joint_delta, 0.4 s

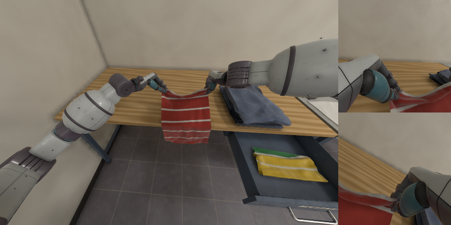R joints -36 131 56 115 39 -50 92, 806 -169 955, 26 9 -96, 97 1 26, 0, tips 19 53 153, 32 63 155, 7 62 153. L joints 70 43 -36 110 52 -46 55, 804 87 950, 18 -70 -69, -97 0 -25, 0, tips 18 -52 154, 29 -64 155, 5 -64 155. Torso joints 377. Base. Head 5 45. Camera 235 7 1329, 70 6 -71, 9 -100 0

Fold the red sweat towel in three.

R492505501487491508503500t506530488i497478490m500493497 L501492498482503514486500t506467486i499521491m501510494 B500500500
